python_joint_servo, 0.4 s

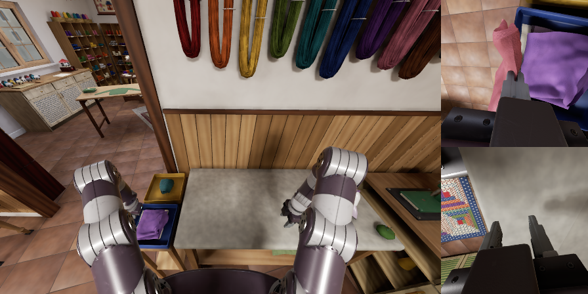R joints 26 53 -12 127 -157 -11 41, 389 -322 970, 4 5 -100, 100 0 4, 46. L joints 34 57 5 99 -59 10 23, 431 481 925, 10 25 -96, 0 -97 -25, 3. Torso joints 836. Base. Camera 41 12 1724, 78 0 -63, 0 -100 1
right.servo_j([0.460, 0.923, -0.202, 2.220, -2.746, -0.198, 0.720])
right.gripper.move(0.046)
left.servo_j([0.595, 0.987, 0.092, 1.734, -1.031, 0.175, 0.402])
left.gripper.move(0.003)
torso.move(0.836)
base.move(0.000, 0.000, 0.000)

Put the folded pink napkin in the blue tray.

right.servo_j([0.461, 0.922, -0.201, 2.219, -2.743, -0.199, 0.717])
left.servo_j([0.499, 0.921, 0.251, 1.708, -1.345, 0.196, 0.815])
left.gripper.move(0.005)
